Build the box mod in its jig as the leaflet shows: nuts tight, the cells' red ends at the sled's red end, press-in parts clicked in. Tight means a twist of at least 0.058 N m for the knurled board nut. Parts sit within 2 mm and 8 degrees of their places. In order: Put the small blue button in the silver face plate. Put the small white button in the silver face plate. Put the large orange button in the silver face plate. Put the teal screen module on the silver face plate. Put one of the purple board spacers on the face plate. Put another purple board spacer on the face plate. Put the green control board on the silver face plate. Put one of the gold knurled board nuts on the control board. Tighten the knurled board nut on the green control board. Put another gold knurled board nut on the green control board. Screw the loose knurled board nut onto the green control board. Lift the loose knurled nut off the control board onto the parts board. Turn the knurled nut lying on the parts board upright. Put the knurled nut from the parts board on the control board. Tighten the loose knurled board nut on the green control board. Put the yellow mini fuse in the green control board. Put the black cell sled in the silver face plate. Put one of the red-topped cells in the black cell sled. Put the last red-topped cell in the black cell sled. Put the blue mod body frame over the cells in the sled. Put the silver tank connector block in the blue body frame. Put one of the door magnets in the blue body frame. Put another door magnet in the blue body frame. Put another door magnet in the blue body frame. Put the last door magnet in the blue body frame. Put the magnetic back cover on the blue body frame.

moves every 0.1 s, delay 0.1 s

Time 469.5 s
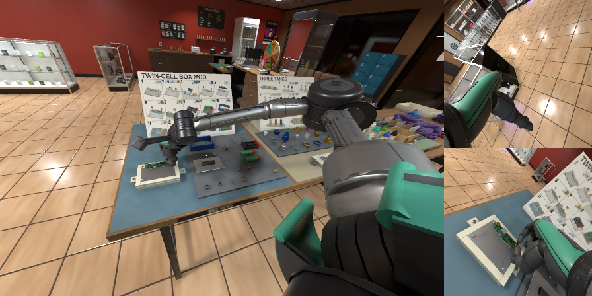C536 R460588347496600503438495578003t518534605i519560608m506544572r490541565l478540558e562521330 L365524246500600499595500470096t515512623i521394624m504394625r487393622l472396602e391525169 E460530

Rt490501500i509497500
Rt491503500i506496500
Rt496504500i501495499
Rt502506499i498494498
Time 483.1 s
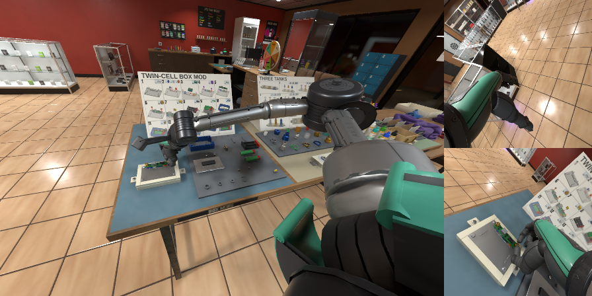C536 R460588347496600503438495578004t518534606i519560608m506544572r490541565l478540558e561521330 L365524246500600499595500470096t515512623i521394624m504394625r487393622l472396602e391525169 E460530

Rt490502500i509496500
Rt493503500i506496500
Rt498504500i502495499
Rt502506499i497493498
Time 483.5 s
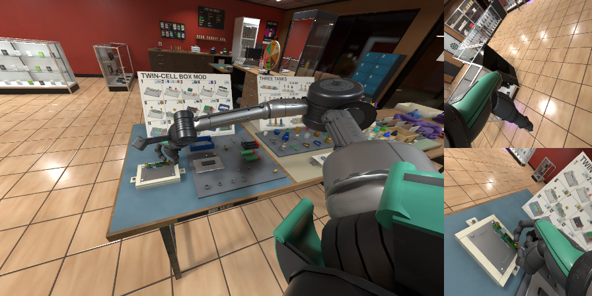C536 R460588348496600504438494578000t508537606i528557608m506544572r490541565l478540558e562521330 L366524246500600499595500470096t515512623i521394624m504394625r487393622l472396602e391525169 E460530

Rt505506499i495492498
Rt505504499i496495498
hold
Rt505502499
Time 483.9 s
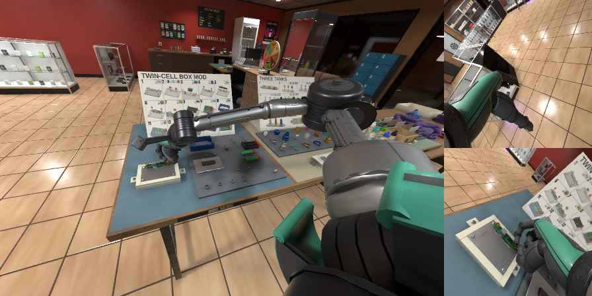C536 R460588347496600504438494578000t510540606i525553608m506544572r490541565l478540558e562521330 L366524246500600499595500470096t515512623i521394624m504394625r487393622l472396602e391525169 E460530

Ri497497498
Rt506502498
Rt507502498i496497497
Rt507502498
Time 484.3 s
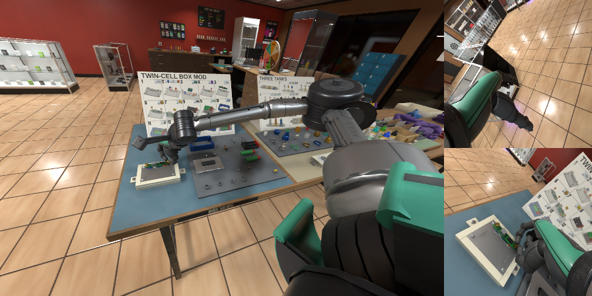C536 R460588347496600504438494578000t511538606i523555608m506544572r490541565l478540558e561521330 L365524246500600499595500470096t515512623i521394624m504394625r487393622l472396602e391525169 E460530

Rt507503498i497496498
Ri499496498
Rt503499500i499501500
Rt503497499i500504500
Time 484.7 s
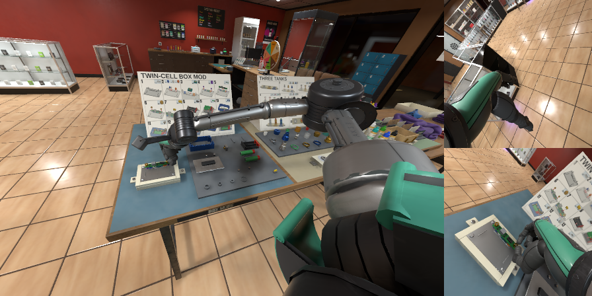C536 R460588347496600503438494578000t516537606i519556608m506544572r490541565l478540558e561521330 L365524246500600499595500470096t515512623i521394624m504394625r487393622l472396602e391525169 E460530

Ri499505500
Rt498497500i502503500
Rt493499500i505500500
Rt490501501i509497500
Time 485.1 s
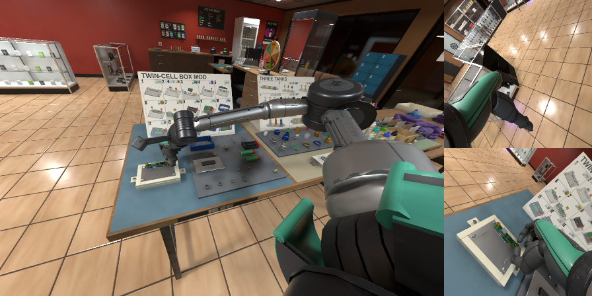C536 R460588347496600503438495578004t517534605i519560608m506544572r490541565l478540558e562521330 L366524246500600499595500470096t515512623i521394624m504394625r487393622l472396602e391525169 E460530

Rt491503500i507496500
Rt495504500i503496500
Rt501505499i499494499
Rt505506499i496493498
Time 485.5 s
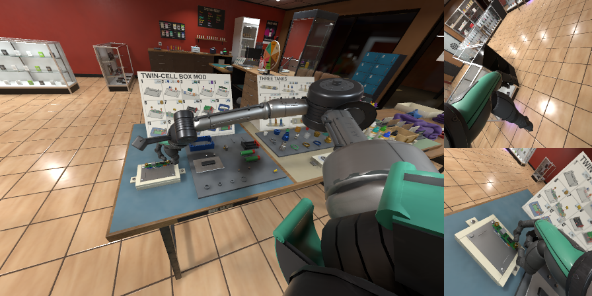C536 R460588347496600503438495578000t508538606i527556608m506544572r490541565l478540558e561521330 L365524246500600499595500470096t515512623i521394624m504394625r487393622l472396602e391525169 E460530

Rt506505499i496494498
hold
Rt503501499i497497498
Rt504501499
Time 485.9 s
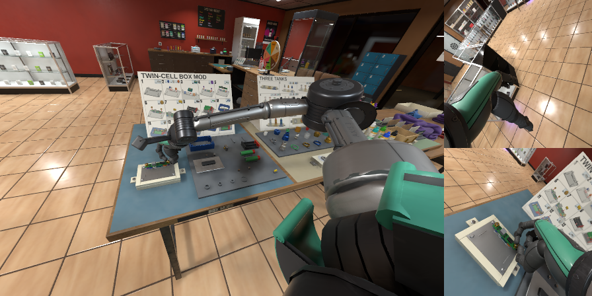C536 R460588347496600504438494578000t511541605i525553608m506544572r490541565l478540558e562521330 L366524246500600499595500470096t515512623i521394624m504394625r487393622l472396602e391525169 E460530

Rt505501499i497497498
Rt506501499i497497498
Rt507501499i497497498
Rt507502498
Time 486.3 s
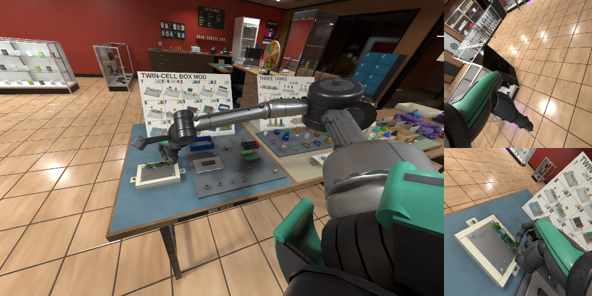C536 R460588347496600504438494578000t513538606i521555608m506544572r490541565l478540558e562521330 L366524246500600499595500470096t515512623i521394624m504394625r487393622l472396602e391525169 E460530

Rt507503498i499497498
Rt505499500i499501500
Rt504497500i499503500
Rt503496500i499505500
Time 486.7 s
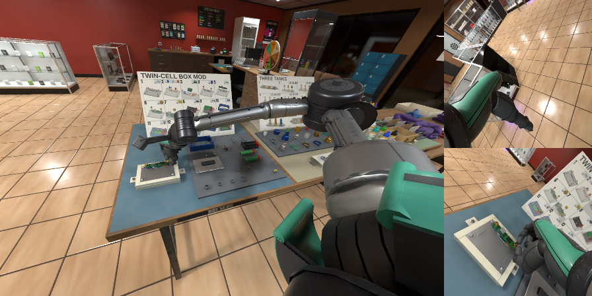C536 R460590350495600503438494579000t517537606i519556608m506544572r490541565l478540558e561523332 L365526249500600499595500470096t515512623i521394624m504394625r487393622l472396602e390527172 E460530

Rt500497500i500504500
Rt495499500i504502500
Rt491501500i507499500
Rt490502500i508496500
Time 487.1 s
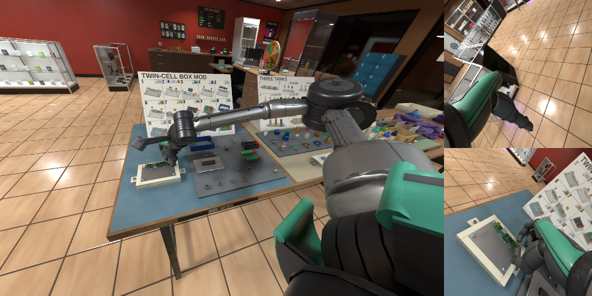C536 R460588347496600503438495578004t516534606i521560608m506544572r490541565l478540558e562521330 L366524246500600499595500470096t515512623i521394624m504394625r487393622l472396602e391525169 E460530

Rt494503500
Rt499504500i501495499
Rt503506499i497493498
Rt505506498i495492497
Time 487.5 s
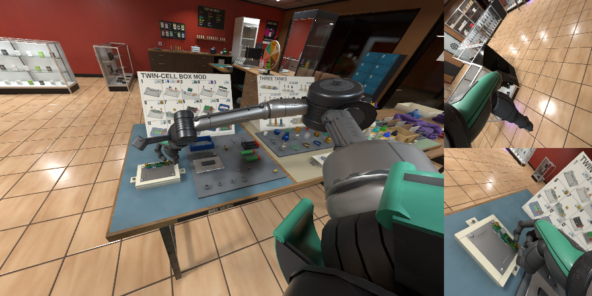C536 R460588347496600503438495578000t509538606i527555608m506544572r490541565l478540558e561521330 L365524246500600499595500470096t515512623i521394624m504394625r487393622l472396602e391525169 E460530

Ri496495498
Rt504502499
Rt505502499
Ri497497498
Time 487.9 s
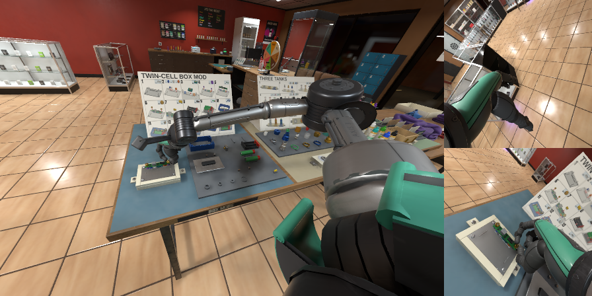C536 R460588347496600504438494578000t511539606i524554608m506544572r490541565l478540558e562521330 L366524246500600499595500470096t515512623i521394624m504394625r487393622l472396602e391525169 E460530

Rt506502498
Rt506502498i496497497
Rt507503498
hold
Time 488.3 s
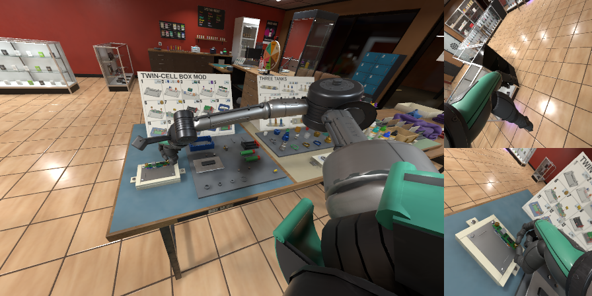C536 R460588347496600503438495578000t514537606i520555608m506544572r490541565l478540558e561521330 L365524246500600499595500470096t515512623i521394624m504394625r487393622l472396602e391525169 E460530

Rt505504498i500496498
Rt503503498i500497498
Rt502499499i499501499
Rt502497500i499504500
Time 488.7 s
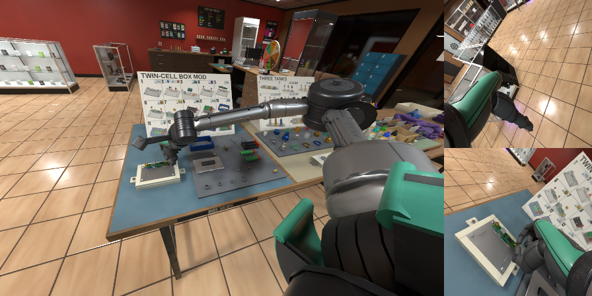C536 R460590350496600503438495578000t517537606i519556608m506544572r490541565l478540558e561523332 L365526249500600499595500470096t515512623i521394624m504394625r487393622l472396602e390527172 E460530

Rt502496500i500505500
Rt500497500
hold
hold
hold
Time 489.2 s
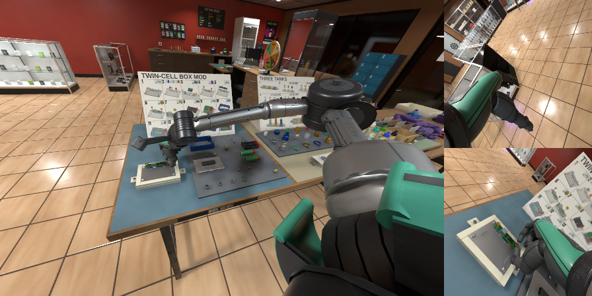C536 R460588347496600503438495578005t518533605i519561608m506544572r490541565l478540558e562521330 L366524246500600499595500470096t515512623i521394624m504394625r487393622l472396602e391525169 E460530

Rm500500501
Rt499499501i499501500r500499501l500499501
Rm500500502
Rt499503501i500496500m500499502l501499501
Rt500505500
Rt500504500i501495500
Ri500495500
Rt500497500i500499500
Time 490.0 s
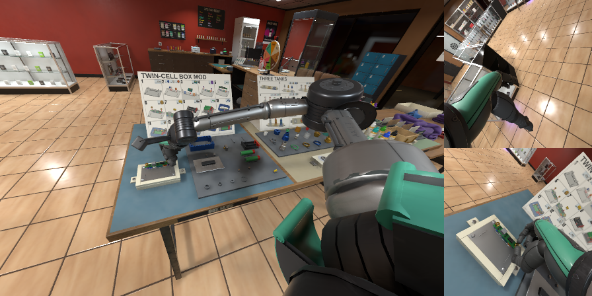C536 R460588347496600503438494578000t517536606i519558608m506543574r490540566l479539560e561521330 L366524246500600499595500470096t515512623i521394624m504394625r487393622l472396602e391525169 E460530

Rt500499499i500498498m500500499r500501499l500500499
Rm500500497r500500498l500500498
Rt501502499i501497499r500500497l500500497
Rm500500497r500500497
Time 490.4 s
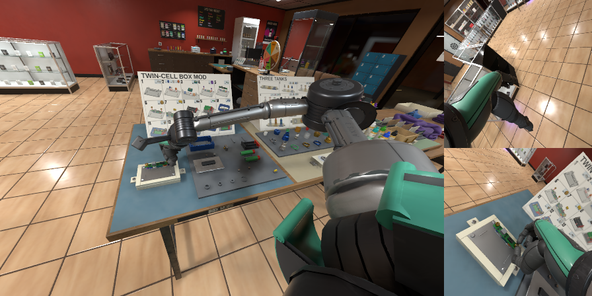C536 R460588347496600503438495578000t517535606i519556607m506543572r490540564l479539558e561521330 L365524246500600499595500470096t515512623i521394624m504394625r487393622l472396602e391525169 E460530

Rm500500497r500500497l501501498
Ri500497499m500500497r500501498l500501498
Rt500503499m500500497r500501498
Ri500496498m500500497r500501498l500501498
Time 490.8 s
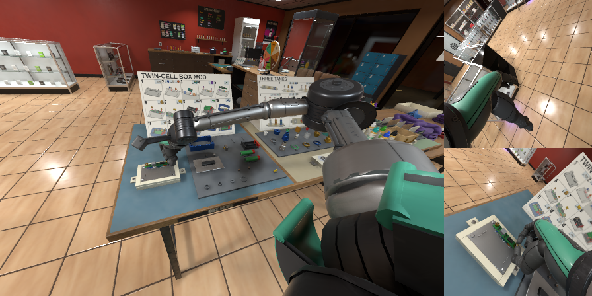C536 R460588347496600503438494578000t518535606i519556608m506543569r490541561l479540555e561521330 L365524246500600499595500470096t515512623i521394624m504394625r487393622l472396602e391525169 E460530

hold
Rm500501498r499501498l500501498
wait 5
Ri500498499m500500501r500500501l500500501
Rt500499500i500503500m500500502r500500502
Rt500497500i501505500m500500503r500499503l500499502
